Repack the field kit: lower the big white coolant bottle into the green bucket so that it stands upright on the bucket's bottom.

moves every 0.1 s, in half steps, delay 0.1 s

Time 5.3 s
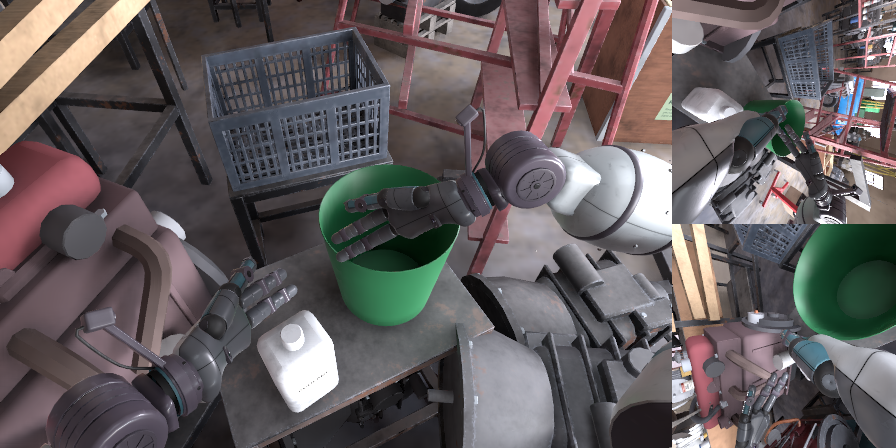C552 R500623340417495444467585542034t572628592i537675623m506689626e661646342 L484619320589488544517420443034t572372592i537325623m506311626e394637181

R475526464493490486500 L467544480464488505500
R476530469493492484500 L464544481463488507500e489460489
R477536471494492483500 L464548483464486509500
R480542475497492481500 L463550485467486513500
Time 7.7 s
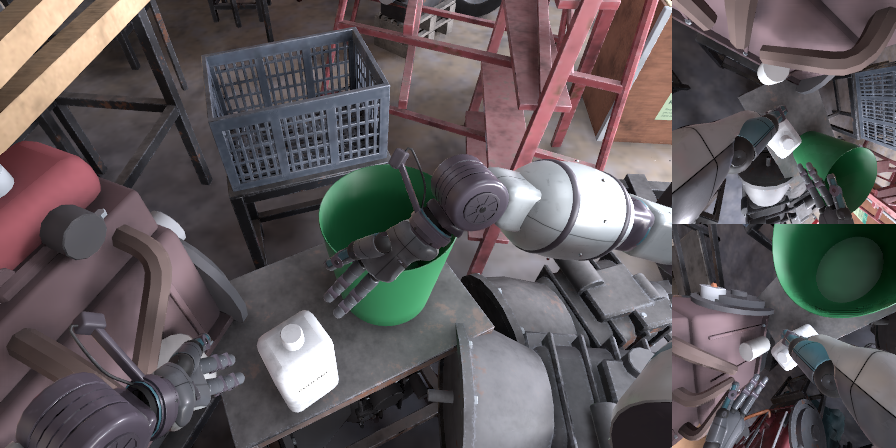C552 R492641328425511435486594532034t572628592i537675623m506689626e644651352 L467642314576527560538408493034t572372592i537325623m506311626e387609177

Le496462500
Le497462503
Le497464503
hold
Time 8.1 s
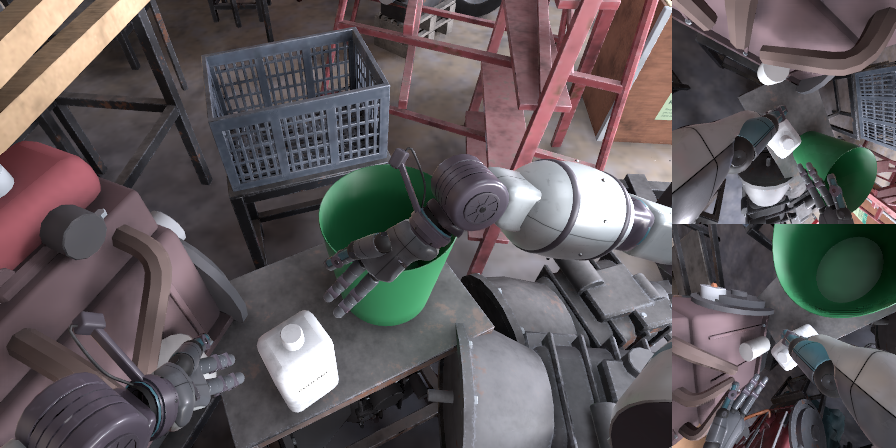C552 R492641328425511435486594532034t572628592i537675623m506689626e644651352 L467642314576527560538408493034t572372592i537325623m506311626e386601177

hold
hold
R500512500 L501510503
R499526497 L507524505
R497546497500502500500 L512546509500502500500
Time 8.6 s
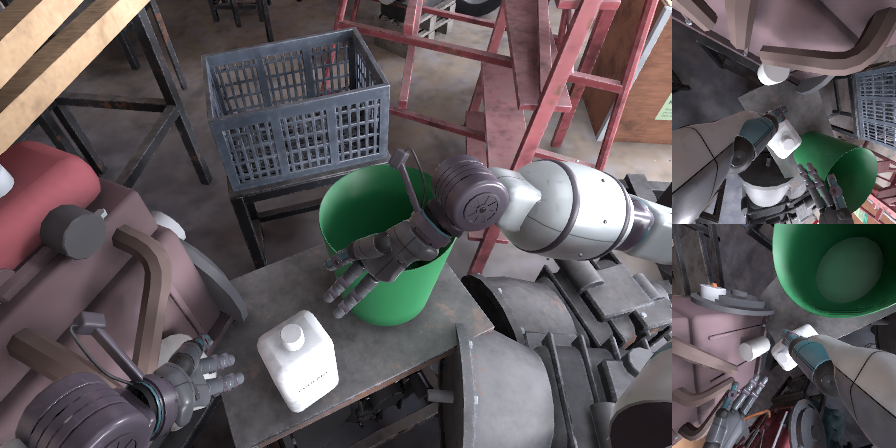C552 R492641328425511435486594532034t572628592i537675623m506689626e644651352 L467642314576527560538408493034t572372592i537325623m506311626e386599178

R495560496 L516560515e498522527
R491566494500504500500 L519566518500502500500
R487560490 L522558520500502500500
R484542487500504500500 L525544519
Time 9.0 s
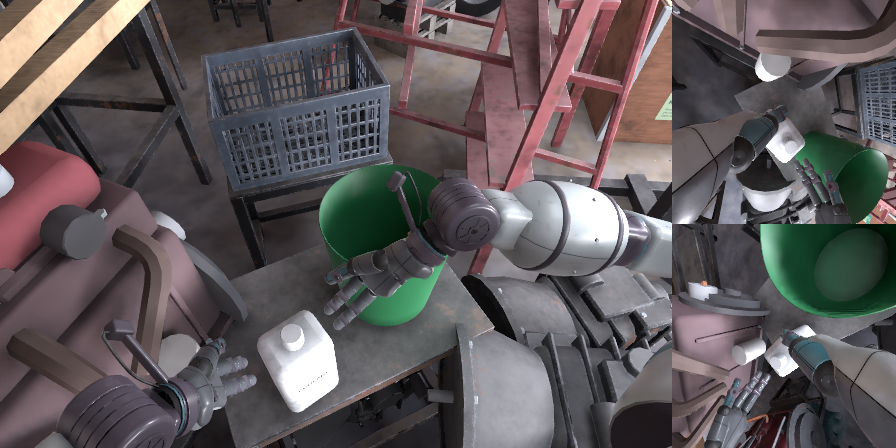C552 R490653327424511436486594532034t572628592i537675623m506689626e646655348 L471654317577527559538408492034t572372592i537325623m506311626e385603183

R482522486 L524524516
R485508490500500500500 L517510511500500500500
R488504493499500502500i500501498 L510504506501502498500
R490502494496498505500i501502497 L507502505503502497500i501498497
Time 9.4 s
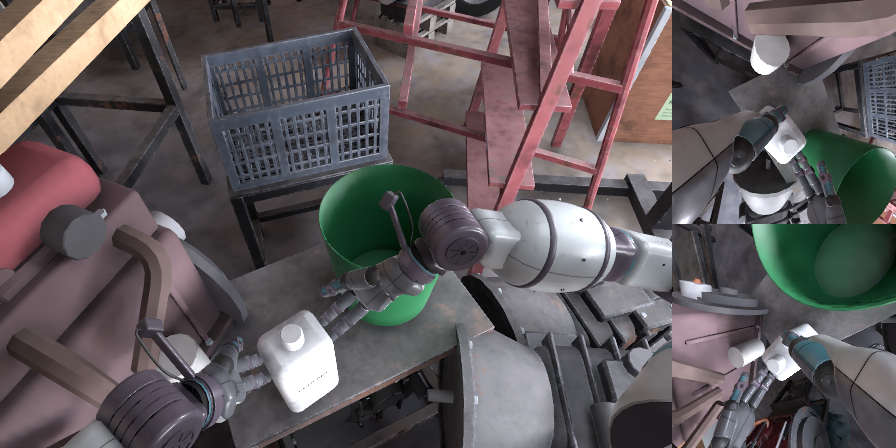C552 R487658325423511437487594532034t572628592i537675622m506690626e643660346 L475660320577527558538408492034t572372592i537325623m506311626e385608189

R490502492495496507500 L507502505504502495500i501498497m500501501
R490502492494494509500i501502497 L506502507505502493500m500501502
R488504493494494510500i502501497 L508502507506504491500i501499497m500502503
R486504492491494512500i502500497m500498503 L510504508506504490500i501499497m500502503
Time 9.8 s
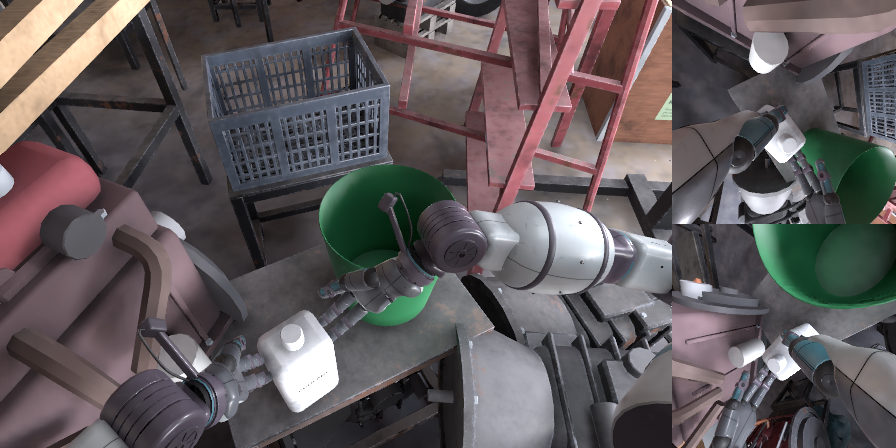C552 R487659324423510437486593533036t572628592i537677620m506691624e643660346 L476660320577526558537408492036t572372592i537323620m506309624e385608190

R485504490489494513500m501497504 L510504508507506488500i501504502m500503504
R485502490490492513500m501495506 L512504509507506488500i501504502m500504505
R485502490490492515500i502499499m501494508 L513502510508506486500i501502500
R483502489489492517500i502498502 L515502510510506487500i501502499
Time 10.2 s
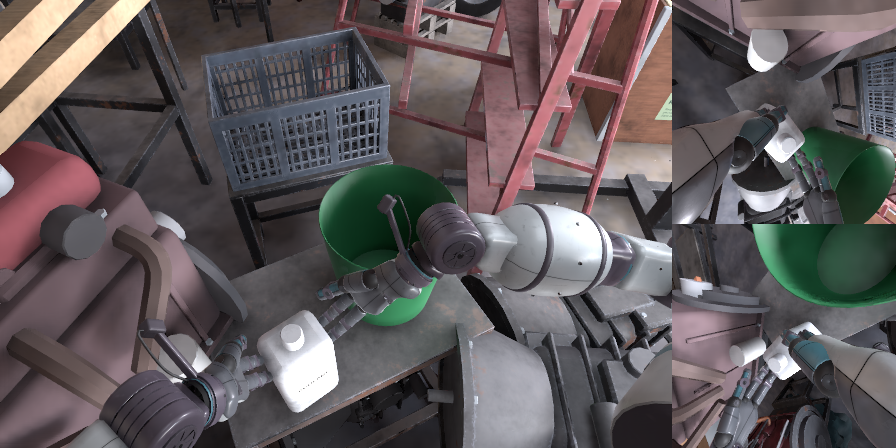C552 R486659324423509437485594532039t572628592i537680614m506695619e642661345 L476661321578524558535407491038t572372592i537321617m506307621e385609190

R481502488486492518500i502497503m502491511 L515502510510506485500i501505504m500507508
R481502488486490518500i502496505m502488515 L517502511510506485500i501503504m501508510
R479504487i502496506m502487516 L515502510511508483500i501504506
R478504485488490519500i502495507m503487516 L517504511i501504507m501512515
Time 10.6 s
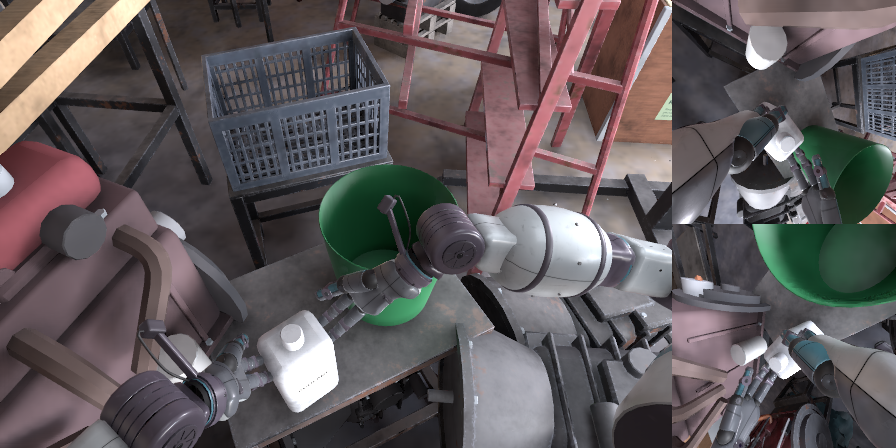C552 R486659324423507437483594530040t572628592i537680612m505697617e642662345 L476660321579522558534407490040t572372592i537320613m506304617e385610190

Ri503495508m503485517 L515504510i501506508m501511513
Rm504484518 Li502506509m501512514
Ri503494508m504484518 Lm501513515
R479498483 Li502507509m502513516
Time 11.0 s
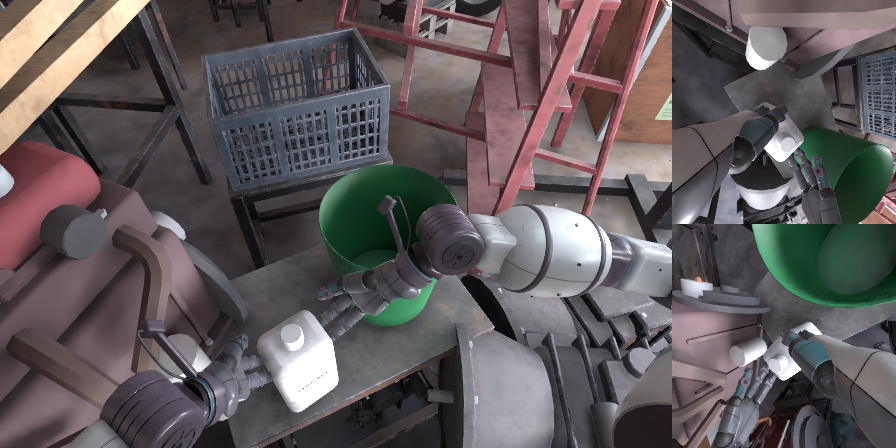C552 R486660325422508437484594531039t572628592i538680615m505695619e642662345 L476661321579522558534407490040t572372592i537319614m506305618e385610190

R478490485i502494507m504484518 L517494511i501508510m502514516
R475480486i502494508m504483518 L516482513i502506508m502516518e501504498
R474462490m505482519 L514464519i501507508m502517519e500496500
R473440491m505481520 L514442519i501509511e499486502
